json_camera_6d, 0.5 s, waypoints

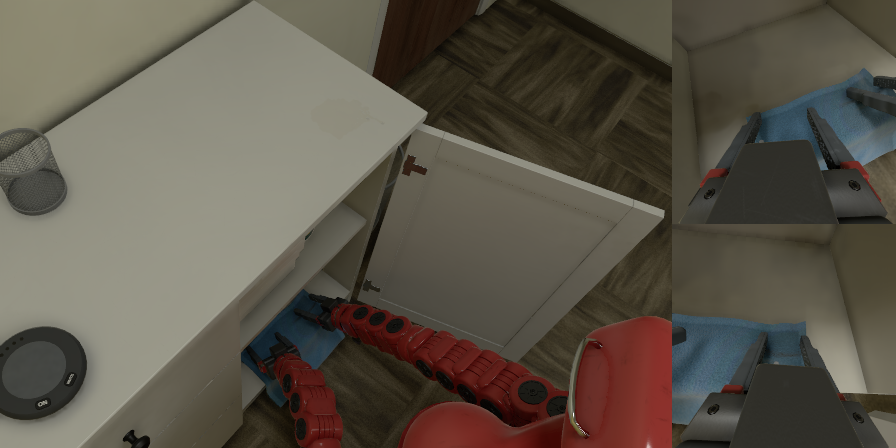R -79 214 1626, -66 -10 75, 64 -60 48, 48. L -177 297 1526, -46 -20 87, 85 -37 37, 68. Camera 1584, 12 -54 -83
{"right": {"position": [-0.079, 0.214, 1.626], "rotation": [-0.398, -0.793, -0.461, 0.639, -0.600, 0.481], "gripper": 0.048}, "left": {"position": [-0.177, 0.297, 1.526], "rotation": [-0.246, -0.907, -0.340, 0.853, -0.370, 0.367], "gripper": 0.068}}

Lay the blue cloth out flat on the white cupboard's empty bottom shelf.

{"right": {"position": [-0.079, 0.215, 1.628], "rotation": [-0.400, -0.794, -0.458, 0.641, -0.599, 0.480], "gripper": 0.048}, "left": {"position": [-0.140, 0.263, 1.566], "rotation": [-0.250, -0.906, -0.340, 0.850, -0.374, 0.370], "gripper": 0.068}}
